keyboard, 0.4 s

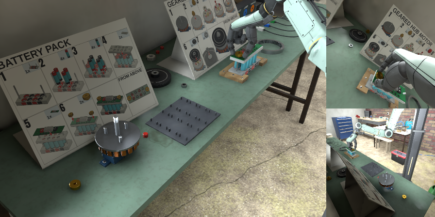R 274 542 1069, 0 100 0, -77 0 64, 15, tips 19 34 148, 22 82 150, 8 54 84, -14 51 74. Base. Camera 642, -1 60 80, 100 1 0

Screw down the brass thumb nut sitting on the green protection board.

> x14 thumb -15 11 0 index 14 -10 0
